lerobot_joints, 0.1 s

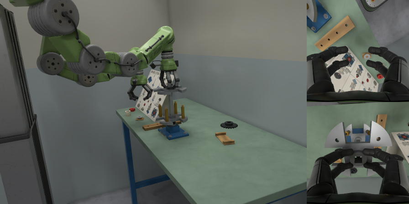R joints -31 33 32 49 116 152 57, 560 85 239, 1 0 -100, 1 100 0, 18, tips 19 -16 130, 18 18 130, -18 21 131, -18 -19 131. L joints 15 -19 68 60 55 -141 5, 467 299 150, 0 0 -100, -81 58 0, 42, tips 19 29 130, 18 -29 130, -18 -29 131, -18 29 131. Torso joints 788. Base. Camera 94 -1032 485, 31 92 -25, 94 -34 -8
{"right_j1.pos": -30.7, "right_j2.pos": 33.3, "right_j3.pos": 32.0, "right_j4.pos": 49.5, "right_j5.pos": 116.1, "right_j6.pos": 152.1, "right_j7.pos": 57.5, "right_grip.pos": 14, "right_thumb_x.pos": 18.9, "right_thumb_y.pos": -15.5, "right_thumb_z.pos": 129.6, "right_index_x.pos": 18.4, "right_index_y.pos": 18.0, "right_index_z.pos": 130.1, "right_middle_x.pos": -18.4, "right_middle_y.pos": 20.8, "right_middle_z.pos": 130.6, "right_ring_x.pos": -18.4, "right_ring_y.pos": -19.1, "right_ring_z.pos": 131.0, "left_j1.pos": 14.7, "left_j2.pos": -18.9, "left_j3.pos": 68.3, "left_j4.pos": 60.4, "left_j5.pos": 55.1, "left_j6.pos": -141.2, "left_j7.pos": 4.8, "left_grip.pos": 34, "left_thumb_x.pos": 18.7, "left_thumb_y.pos": 29.5, "left_thumb_z.pos": 130.5, "left_index_x.pos": 18.4, "left_index_y.pos": -28.9, "left_index_z.pos": 130.5, "left_middle_x.pos": -18.4, "left_middle_y.pos": -29.0, "left_middle_z.pos": 130.5, "left_ring_x.pos": -18.4, "left_ring_y.pos": 28.7, "left_ring_z.pos": 130.7, "t1.pos": 788.1, "forward.pos": 0.0, "left.pos": 0.0, "turn_left.pos": 0.0}

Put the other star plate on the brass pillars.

{"right_j1.pos": -30.6, "right_j2.pos": 33.2, "right_j3.pos": 31.2, "right_j4.pos": 50.2, "right_j5.pos": 116.7, "right_j6.pos": 151.4, "right_j7.pos": 58.1, "right_grip.pos": 2, "right_thumb_x.pos": 17.9, "right_thumb_y.pos": -11.5, "right_thumb_z.pos": 127.6, "right_index_x.pos": 19.4, "right_index_y.pos": 8.0, "right_index_z.pos": 125.1, "right_middle_x.pos": -18.4, "right_middle_y.pos": 8.0, "right_middle_z.pos": 124.1, "right_ring_x.pos": -17.4, "right_ring_y.pos": -3.1, "right_ring_z.pos": 120.0, "left_j1.pos": 14.7, "left_j2.pos": -19.0, "left_j3.pos": 68.4, "left_j4.pos": 60.5, "left_j5.pos": 55.0, "left_j6.pos": -141.2, "left_j7.pos": 4.8, "left_grip.pos": 34, "left_thumb_x.pos": 18.6, "left_thumb_y.pos": 29.5, "left_thumb_z.pos": 130.5, "left_index_x.pos": 18.4, "left_index_y.pos": -28.6, "left_index_z.pos": 130.5, "left_middle_x.pos": -18.4, "left_middle_y.pos": -29.4, "left_middle_z.pos": 130.4, "left_ring_x.pos": -18.4, "left_ring_y.pos": 28.8, "left_ring_z.pos": 130.6, "t1.pos": 788.2, "forward.pos": -0.1, "left.pos": -0.2, "turn_left.pos": 0.0}
